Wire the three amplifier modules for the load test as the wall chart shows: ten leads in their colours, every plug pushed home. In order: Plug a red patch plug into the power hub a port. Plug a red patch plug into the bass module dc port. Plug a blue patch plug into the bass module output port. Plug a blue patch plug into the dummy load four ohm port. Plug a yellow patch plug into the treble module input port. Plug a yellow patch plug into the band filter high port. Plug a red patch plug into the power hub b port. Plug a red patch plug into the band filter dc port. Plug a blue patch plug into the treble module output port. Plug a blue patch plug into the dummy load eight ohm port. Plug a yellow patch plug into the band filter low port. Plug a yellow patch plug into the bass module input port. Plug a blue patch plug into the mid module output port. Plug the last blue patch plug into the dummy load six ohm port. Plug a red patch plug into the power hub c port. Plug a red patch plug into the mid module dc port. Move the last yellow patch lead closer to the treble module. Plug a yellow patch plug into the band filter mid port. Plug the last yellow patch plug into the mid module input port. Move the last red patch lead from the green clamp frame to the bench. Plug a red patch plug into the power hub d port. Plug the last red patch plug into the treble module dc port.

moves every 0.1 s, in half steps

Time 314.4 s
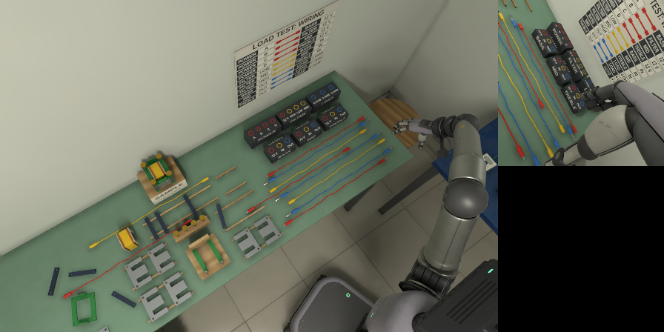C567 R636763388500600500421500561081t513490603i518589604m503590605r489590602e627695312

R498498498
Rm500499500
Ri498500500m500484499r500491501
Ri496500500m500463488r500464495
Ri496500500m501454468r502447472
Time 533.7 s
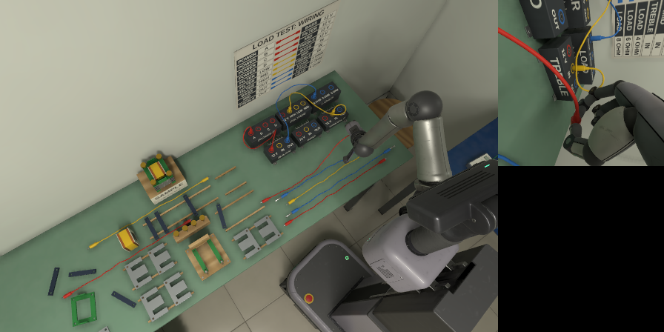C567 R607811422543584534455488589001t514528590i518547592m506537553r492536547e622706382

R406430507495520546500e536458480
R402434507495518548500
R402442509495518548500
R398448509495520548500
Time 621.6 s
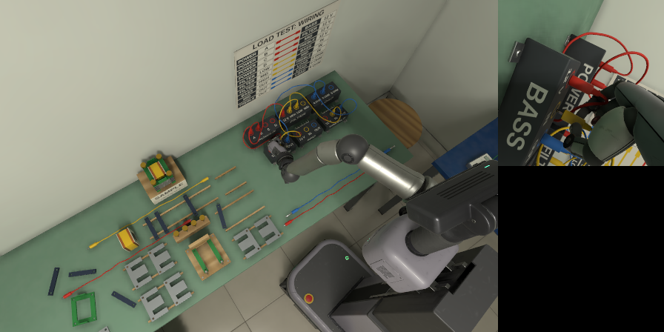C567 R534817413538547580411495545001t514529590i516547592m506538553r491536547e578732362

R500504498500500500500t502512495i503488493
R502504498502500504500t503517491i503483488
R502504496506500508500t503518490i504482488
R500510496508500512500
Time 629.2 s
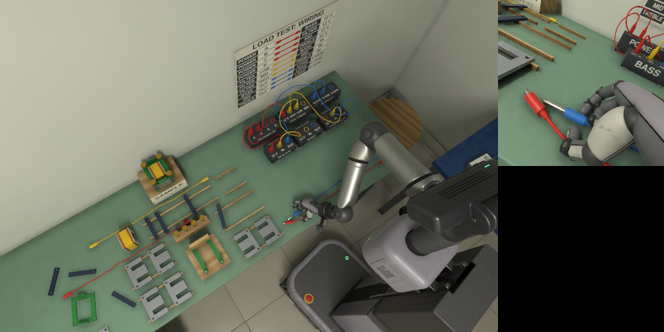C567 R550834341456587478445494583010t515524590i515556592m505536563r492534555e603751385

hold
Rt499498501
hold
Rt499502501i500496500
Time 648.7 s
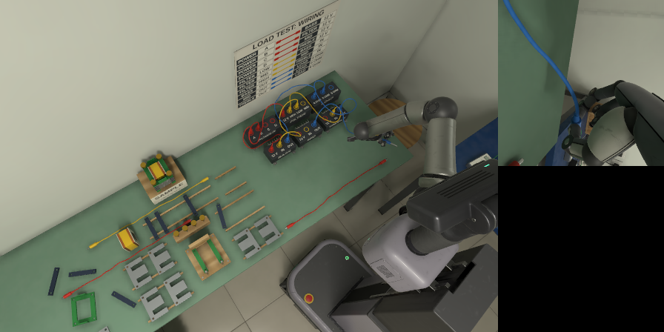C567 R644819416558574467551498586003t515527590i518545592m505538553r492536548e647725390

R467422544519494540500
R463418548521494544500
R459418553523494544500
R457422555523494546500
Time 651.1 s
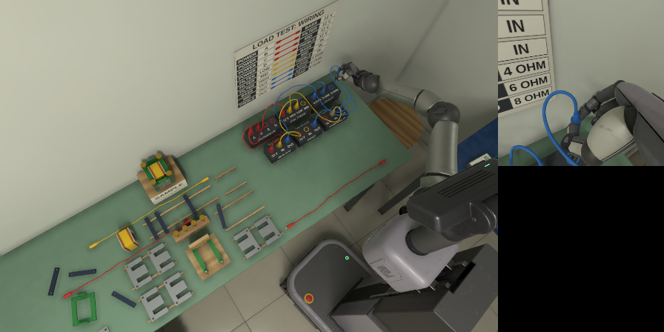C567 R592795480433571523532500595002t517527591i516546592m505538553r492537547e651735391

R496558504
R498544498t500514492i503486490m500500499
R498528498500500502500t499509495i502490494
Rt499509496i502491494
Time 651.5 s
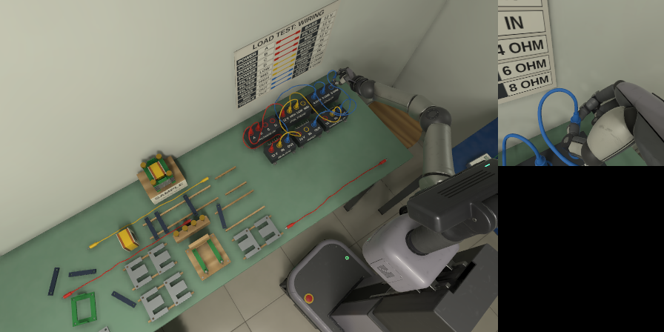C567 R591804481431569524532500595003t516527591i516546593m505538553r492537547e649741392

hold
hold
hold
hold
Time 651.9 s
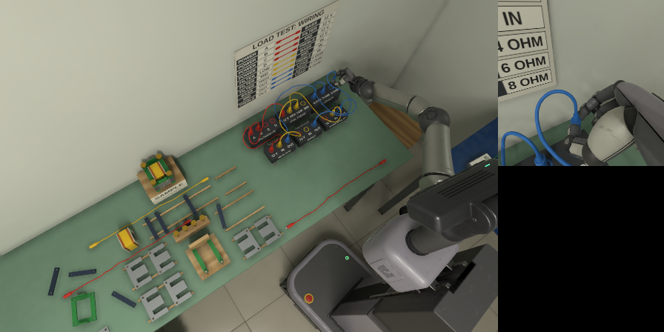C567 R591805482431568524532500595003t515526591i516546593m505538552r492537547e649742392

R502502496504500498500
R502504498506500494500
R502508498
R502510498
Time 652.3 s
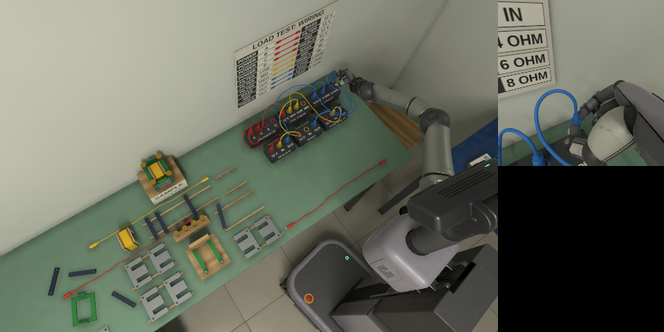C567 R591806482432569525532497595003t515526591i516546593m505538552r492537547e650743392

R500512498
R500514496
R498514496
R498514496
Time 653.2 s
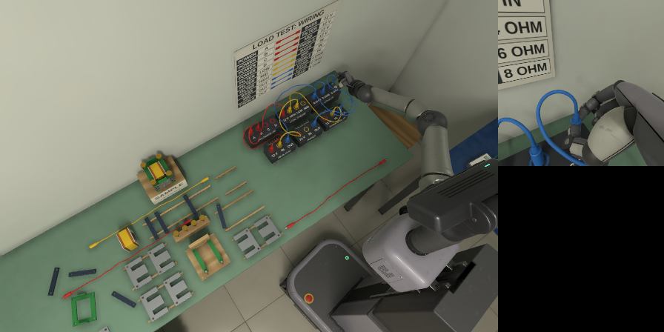C567 R591809481433569525532497595003t515526591i516546593m505538552r492537547e649746392

hold
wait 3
R498504494
R496512494
R500518492
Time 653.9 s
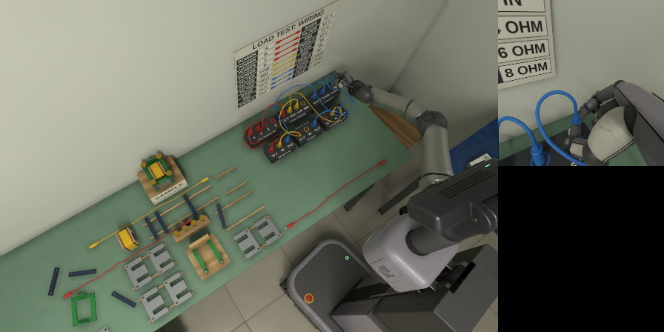C567 R591810481432569526532497595003t515527591i516546592m505538552r492537547e649747392

R504522494t501512495i502488493
R504524498t501514493i503486491
R502526502t501515492i503485490
R498530504t501517491i503483488
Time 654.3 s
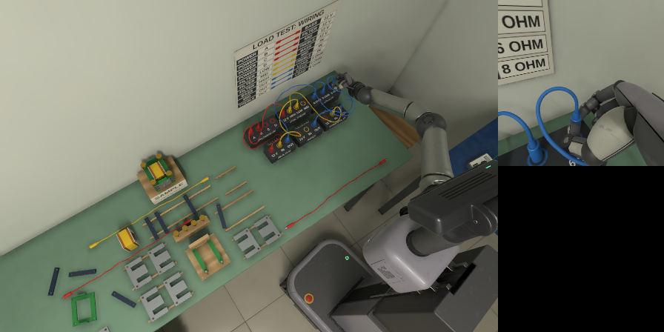C567 R592812481432569526532496595003t516527590i516546592m505538552r492537547e649749392

R492530502t501519490i504482487
R490526498i504481486
R494522492
R496526490
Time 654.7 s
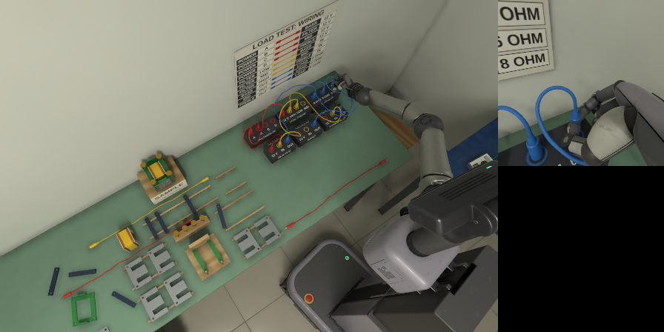C567 R591813481432569526533496594002t517527590i516546592m505538552r492537547e648750392

R500530492
R498528494
R496524496
hold
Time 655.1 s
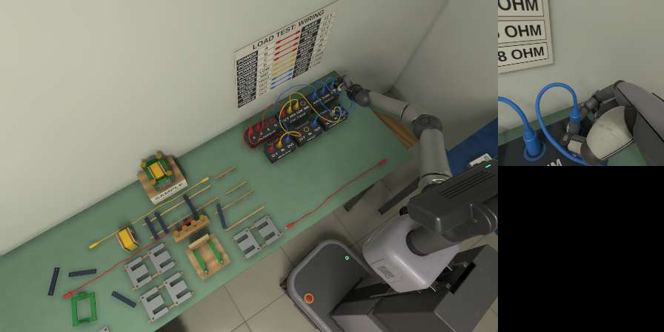C567 R592816481432569526533496594002t518528590i516546593m505538552r492537547e648752392

hold
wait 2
R496502496t499517490i503483487m500500501r500499501
R496496496t498510495i502492493m500499505r500498504
R496494496t497501499i499503498m500501506r500500506
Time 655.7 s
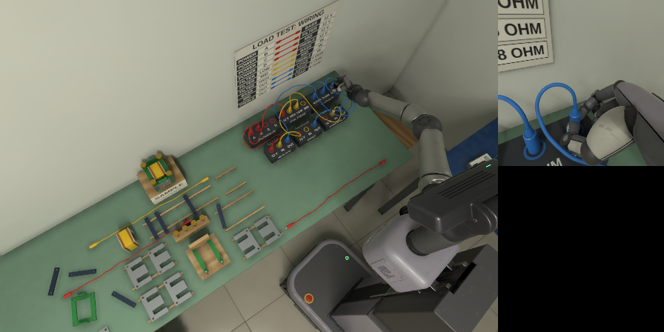C567 R592816481433569526532496595002t518528590i516546593m505538553r492536547e648752392

R496492498t497497500i498507499m500499507r500499507
R498490498t497496501i496507500m500499506
R500490498t498496501i498505500
R498486498t499499500i499502500r500499501
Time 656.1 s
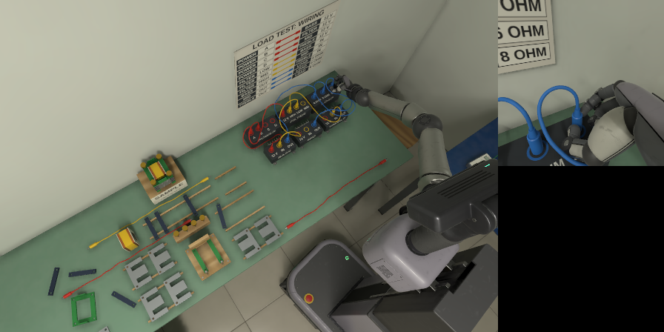C567 R591815481433569525532497595008t514525591i515554592m505536562r492534555e648751392

R498484498
R498486498i500499500
hold
hold
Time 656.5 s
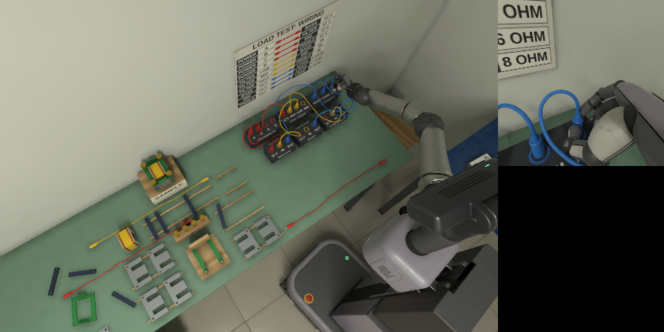C567 R591814481433569525532497595008t514525590i515554592m506536562r492534555e648750392

Rt501500500
hold
Rt501504500i501495500
Rt500504500
Ri501495500
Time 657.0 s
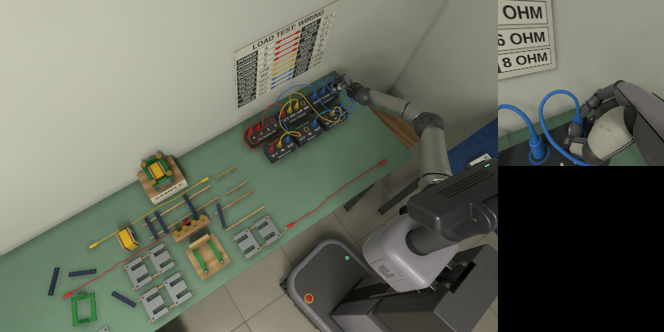C567 R591813481433569525532497595003t515528590i515550592m506536562r492534555e648749392

Ri500495500
R498498498t500500499i500497498
Rt501508495i502490494m500500498r500500498
Rt502516491i504484489m500500497
Rt502517491i503483489r500500497
Ri503483489m500500497
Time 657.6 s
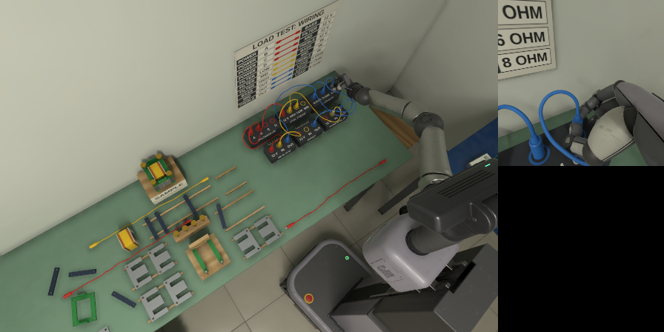C567 R591813481433569525532497595001t515528590i516548592m506536560r492534553e648749392

Rt503518490r500500498
Ri503482488m500500497r500500498
Rt502518489r500500498
hold
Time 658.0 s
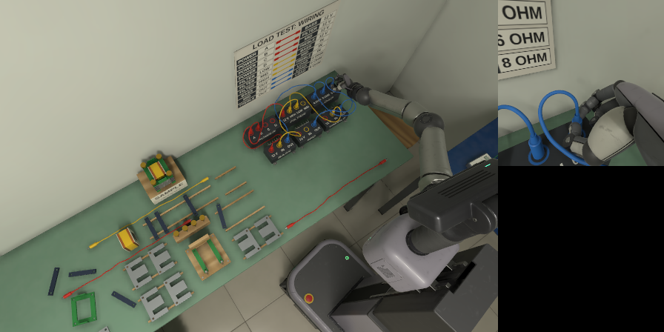C567 R591813481433569525532497595001t515528590i516548592m506536556r492534551e648749392

Rt502519489m500500497r500500498
hold
R496500496
R494504494i503481487m500501499r500501499
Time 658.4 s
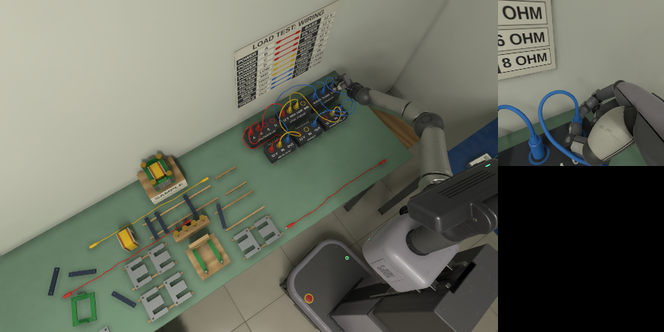C567 R591813481433569525532497595001t515529591i516548593m506536554r492534549e648749392

R494506494
R498510492
R500512494i504481486r500501499
R500514498
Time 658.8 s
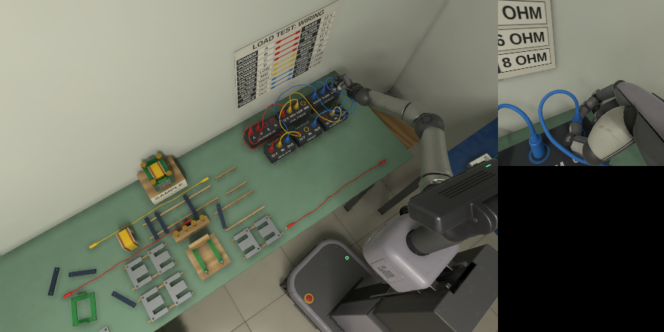C567 R591814481432569526532497595001t515529590i516548593m506537553r492535548e648750392

R498516500
R494516502
R492518498
R490516494
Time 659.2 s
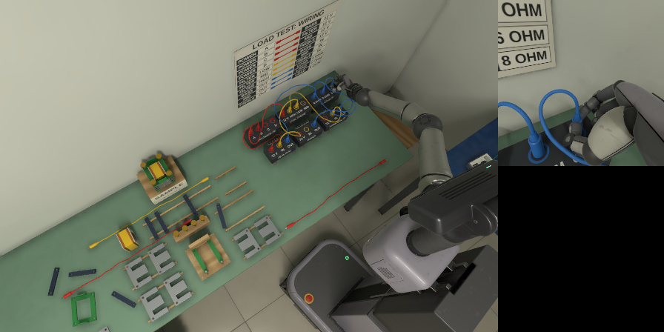C567 R591814481432569526532496595001t515529590i515548593m506537553r492535547e647751392

R492518492
R496520490
R498522492
R496522494
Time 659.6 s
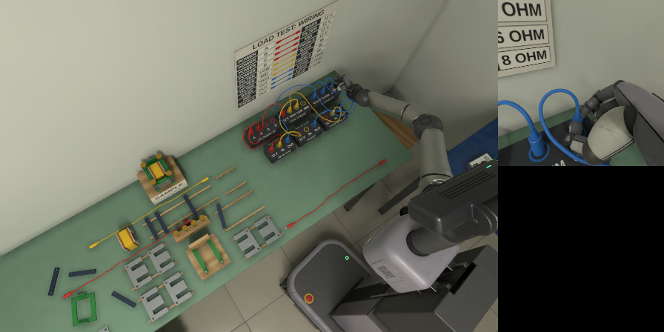C567 R591814481432569526533496594001t516530590i515549593m506537553r492535547e648751392

R494520496
hold
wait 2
R494508496i504481487m500501500r499501500
R494496496t500513493i503485490m500500502r500500501
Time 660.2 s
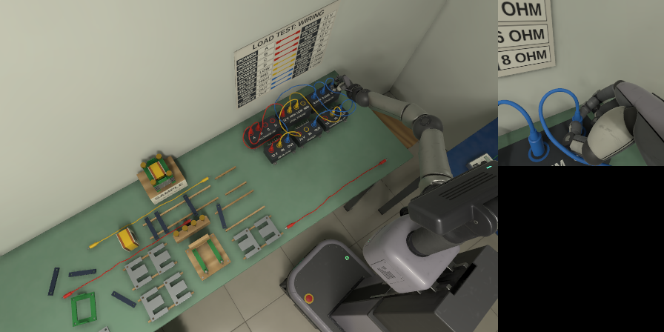C567 R591815481432569526533496594001t516530590i515549593m506537553r492536547e647751392

R494494496t499503498i501496496m500499506r500499504
R494492496t498496501i499504499m500500506r500498508
R496490496t499495501i499505499m500500505
R500488496t499495501i499505500m500500504
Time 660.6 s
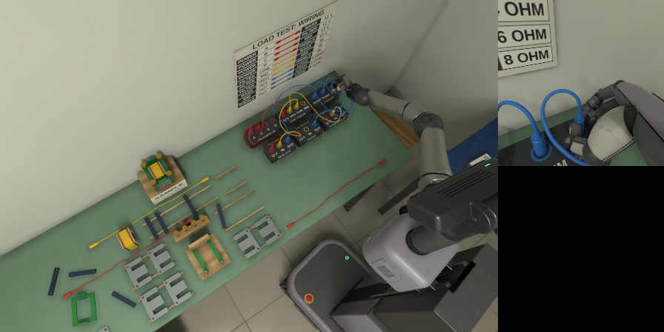C567 R590814481432569525532497595005t514527590i515552592m506537559r492534554e648750392

R514480494i499503500m500500502
R528470490t500499500i500501500m500500502
R532448488i500499500e550468489
R528426486
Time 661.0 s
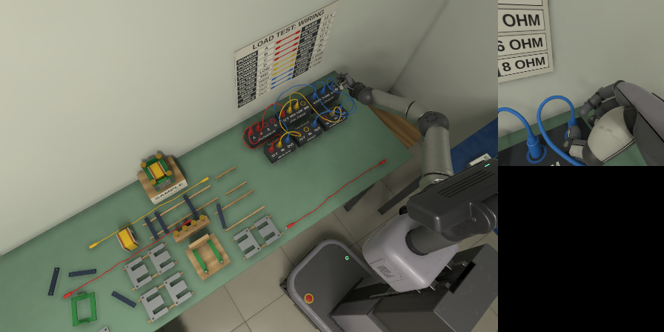C567 R593810480433569525532497595009t514525590i515555592m506537562r491534555e652747391

R522398482502498496500
R520386474502496490500t500499500i500502500
R525402452502490478500
R531432428502486466500t500499500
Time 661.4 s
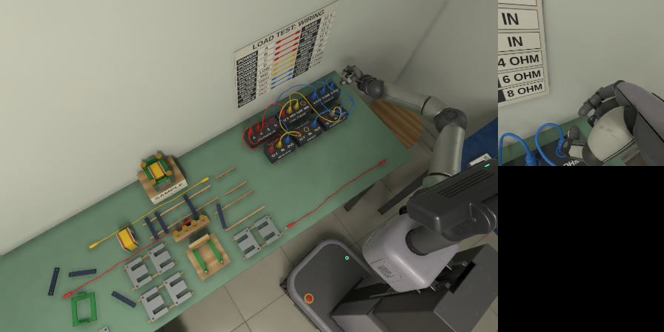C567 R597794477435572525531494595010t514524590i515555592m506537562r491534555e661737388

R537466412503482458500
R537486404503480454500
R537498402503480452500
R535504402503480452500
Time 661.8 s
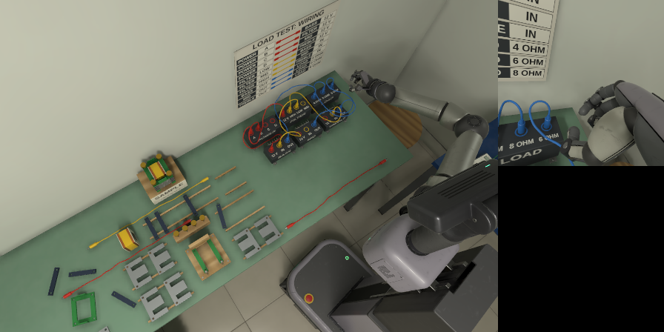C567 R604791463451585522519486597011t514523590i515556592m506537562r491534555e674737381

R535508402505480452500
R537512404505480452500
R537514406505480452500
R537516408505480452500
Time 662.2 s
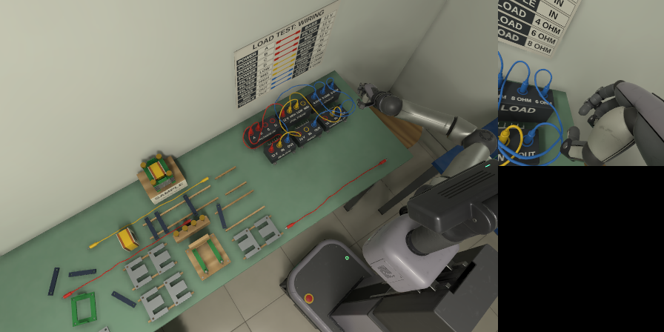C567 R610793448472594520505480598011t514523590i515556592m506537562r491534555e684747374

R533520412505480452500
R531524414505482450500
R529526420505482450500
R525530424505482452500
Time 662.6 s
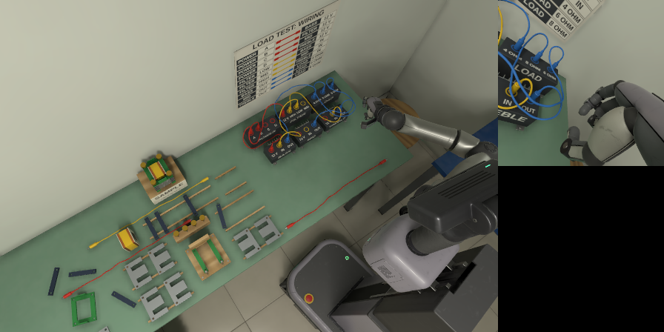C567 R616796435495597522489477597011t514523590i515556592m506537562r491534555e689753367

R521532430505480452500
R517532436505480452500
R513536442505480452500
R511540446503482452500
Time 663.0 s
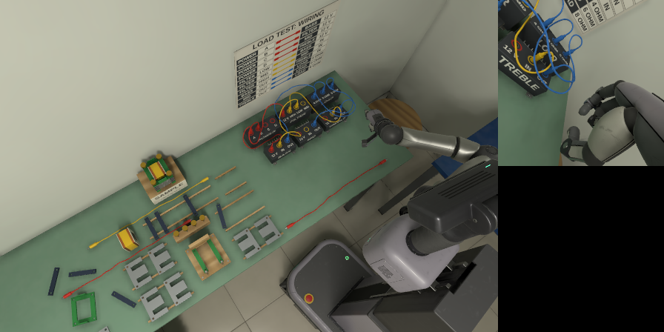C567 R621801425517595526473479594011t514523590i515556592m506537562r491534555e690754365

R509546448503482452500
R509548450505482452500
R513554446505480452500
R519558438505480454500
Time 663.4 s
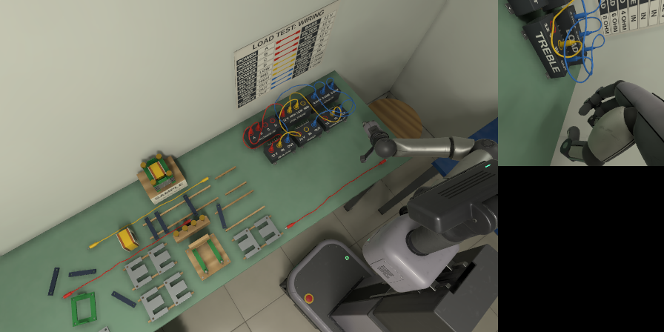C567 R623808418536588531461484591011t514523590i515556592m506537562r491534555e687750369

R531560422503482458500
R543556405503486462500
R549548403504488468500
R547540411502490474500
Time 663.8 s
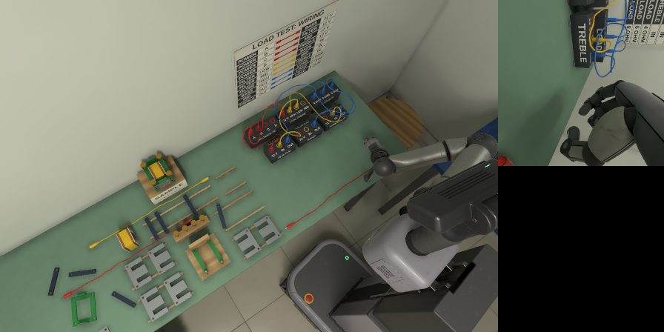C567 R630817404553576538449492586011t514523590i515556592m506537562r491534555e685748372

R539532427502492480500
R529526444502494484500
R518518464
R508510480500498494500
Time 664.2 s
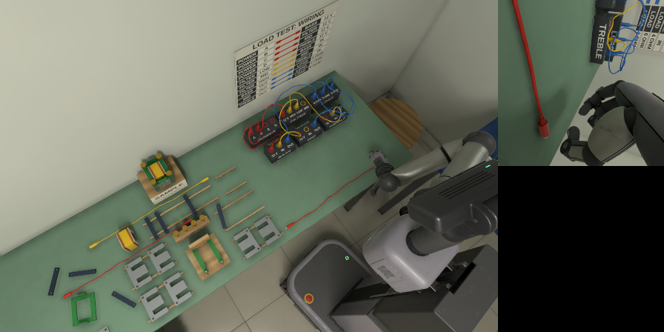C567 R635822395558570541445496584011t514523590i515556592m506537562r491534555e682748375

hold
hold
hold
hold
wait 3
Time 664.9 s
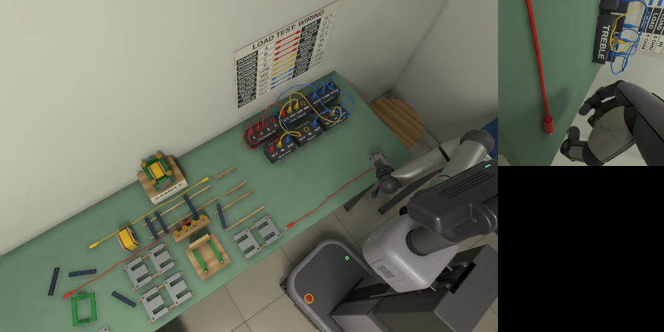C567 R636823394559570541445497583011t514523590i515556592m506537562r491534555e682747376

R498500500
hold
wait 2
R508510506
R516522512
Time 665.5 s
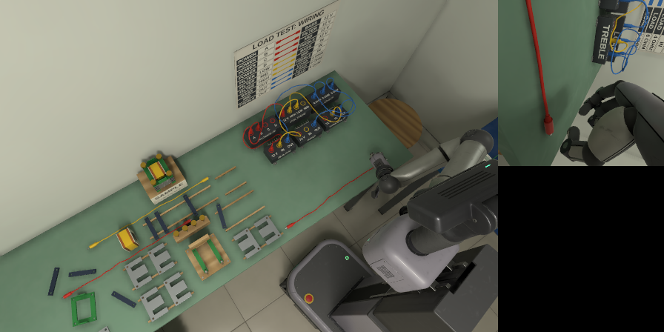C567 R636823394559570541445497583011t514523590i515556592m506537562r491534555e682747376

R524532516
R526534518
R522534514500500498500
R514532510
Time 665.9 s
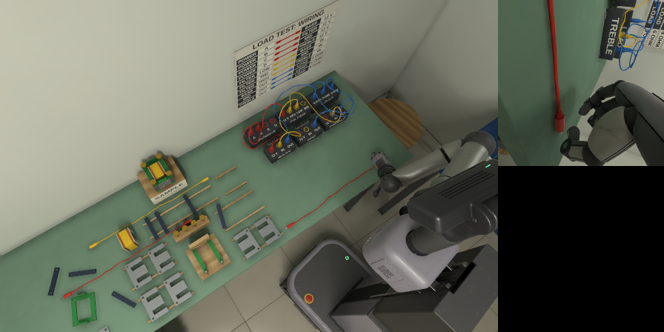C567 R640828397559570541445497583011t514523590i515556592m506537562r491534555e683748374

R506530506
R500526502
R500522500
R498516500
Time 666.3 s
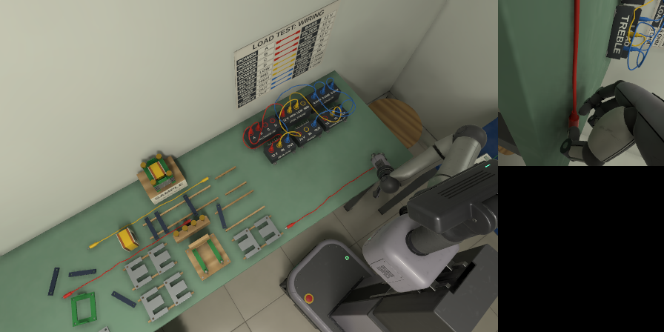C567 R641832398559569541445498583011t514523590i515556592m506537562r491534555e676747380

R498510500
R498506498
R500504498
hold
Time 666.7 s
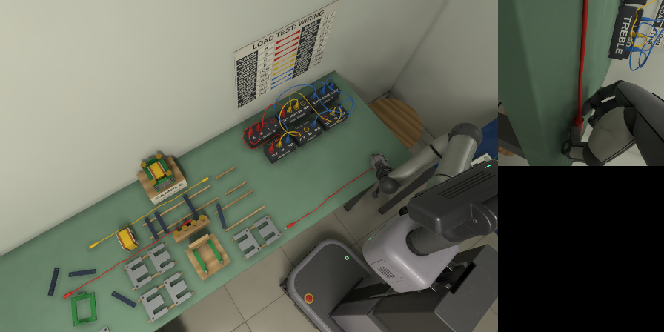C567 R641834398559569541445497583011t513524590i514556592m506537562r491534555e674747382

hold
Rt502504500i501496500
Ri501495500
hold
Ri501495500
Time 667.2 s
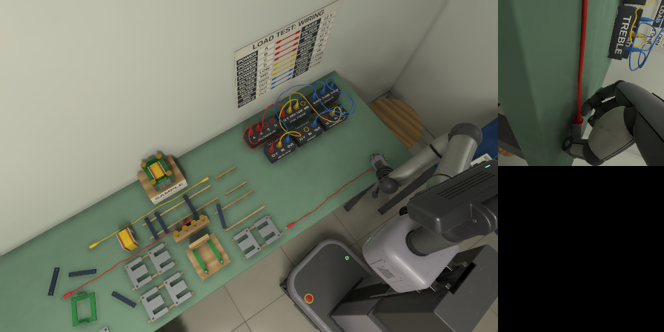C567 R641834398559569542445497583006t514527590i515554592m506537562r491534555e674747382

Ri501495500
Rt501501501i501495500
Rt501497501i501494500
hold
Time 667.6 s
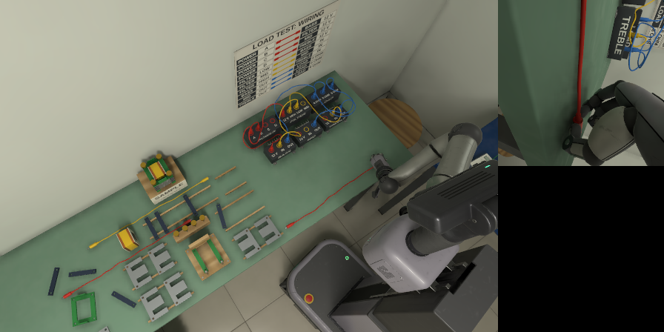C567 R640833398559569542445497583005t514527590i515552592m506537562r491534555e674747382

Rt500497500i501494499
Ri501494499
Ri501494499
Ri501494499
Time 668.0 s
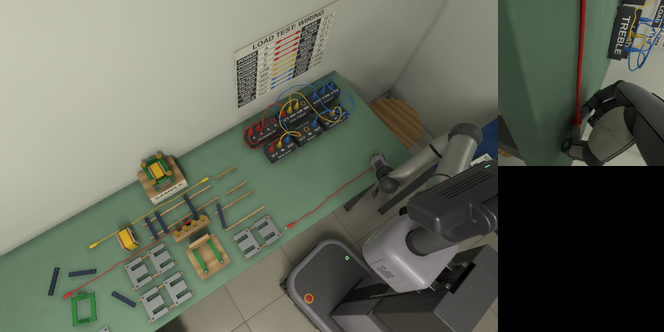C567 R640833398559569542445497583006t514525590i515549592m506537562r491534555e674747382

hold
Ri501494499
hold
Ri500499499
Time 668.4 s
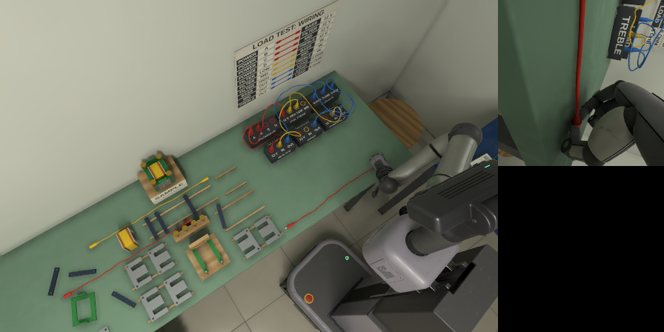C567 R640833398559569542445497583005t514524590i515547592m506537562r491534555e674747382

R504506496t501504499i501496498m500500499r500500499
Rt501508497i501492496m500500497r500500497
R502504496t501510496i502490495
R502496498m500500497r500500498
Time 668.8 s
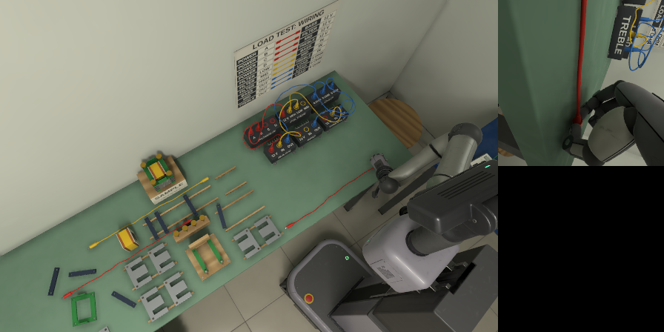C567 R641833398559569542445497583003t514527590i516547591m506537560r491534553e674747382

R502488498i502490495m500500497r500500498
R496472500r500500498
R486456502t501507497i501491495m500500497r500500498
R474446504t501505498i501494497r500500498
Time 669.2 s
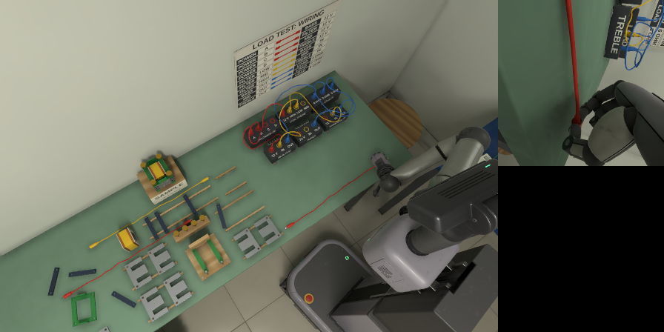C567 R640829398559569541445498584003t514526590i516546592m506537556r491534550e679747378

R468444506t501504499i501495498m500500498r500501498
R474456506m500500498r500501498
hold
R492488502r500501499
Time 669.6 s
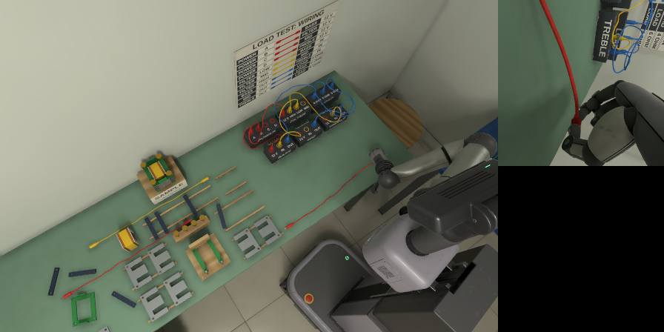C567 R637823399559569541445498583003t515526590i516546592m506537554r491535548e684748373

hold
hold
hold
R484492512500502504500t500505498i501495497
